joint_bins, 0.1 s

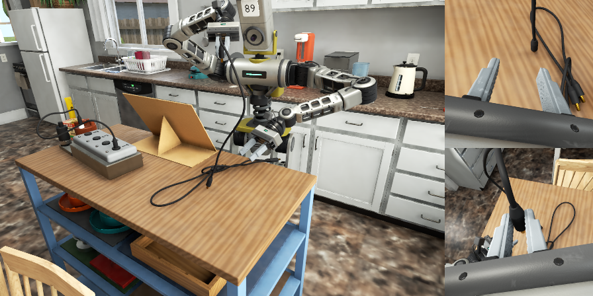R joints 126 21 -78 97 -99 83 62, 469 17 1365, 74 27 -61, 34 -94 0, 17. L joints 87 58 -108 120 -161 31 71, 510 128 1020, 72 -47 -50, -55 -83 0, 50. Torso joints 475. Base. Camera 1382 473 1471, -81 -41 -41, -44 90 -3

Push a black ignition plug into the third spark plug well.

126 129 127 131 126 127 131 0 128 128 128 128 128 128 128 117 128 128 128 128
